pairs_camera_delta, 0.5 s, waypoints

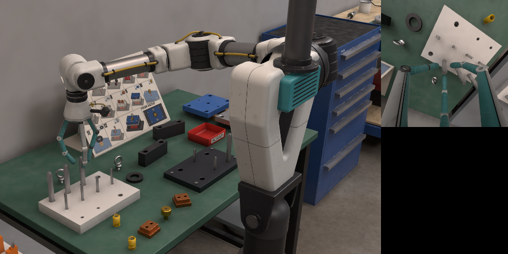R -329 104 1597, -3 91 42, -61 32 -73, 35, tips 0 -24 199, 21 12 199, -21 12 199. Base. Camera 1735, 3 -91 -42

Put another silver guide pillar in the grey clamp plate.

position x=+0 y=+5 z=+2 rotation rx=-0.1 ry=+0.5 rz=+0.2 grip=-8 thumb thumb_x=+0 thumb_y=+4 thumb_z=+0 index index_x=-3 index_y=-2 index_z=+0 middle middle_x=+4 middle_y=-2 middle_z=+0 | base forward=+0 left=+0 turn_left=+0.0
